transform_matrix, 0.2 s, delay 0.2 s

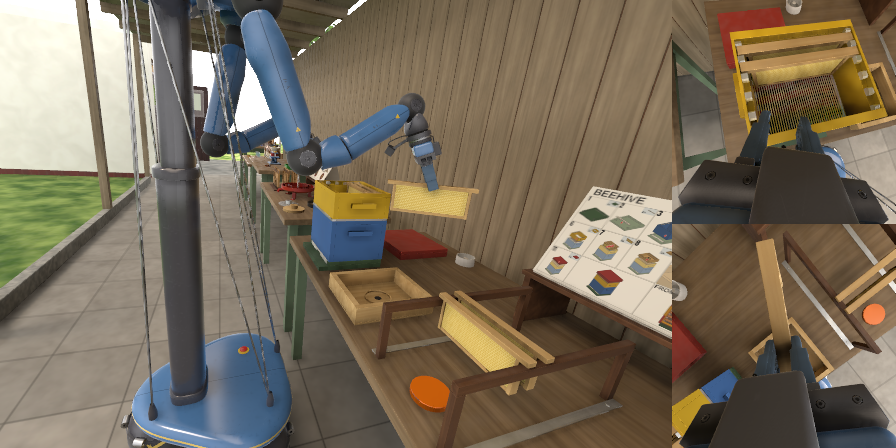R 566 -306 1099, 35 -21 -91, -50 -87 1, 19. L 411 210 1079, 60 -25 -76, -39 -92 0, 36. Base. Camera -13 -1039 1227, 36 89 -29, 93 -35 9
right matrix: 0.793 -0.497 0.352 0.566 -0.451 -0.868 -0.210 -0.306 0.410 0.007 -0.912 1.099; gripper: 0.019
left matrix: 0.704 -0.386 0.596 0.411 -0.298 -0.922 -0.246 0.210 0.645 -0.005 -0.764 1.079; gripper: 0.036
base: 0.000 0.000 0.000

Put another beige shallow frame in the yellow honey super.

right matrix: 0.916 -0.008 0.401 0.580 -0.005 -1.000 -0.007 -0.180 0.401 0.005 -0.916 1.109; gripper: 0.000
left matrix: 0.703 -0.387 0.597 0.411 -0.298 -0.922 -0.246 0.210 0.645 -0.005 -0.764 1.079
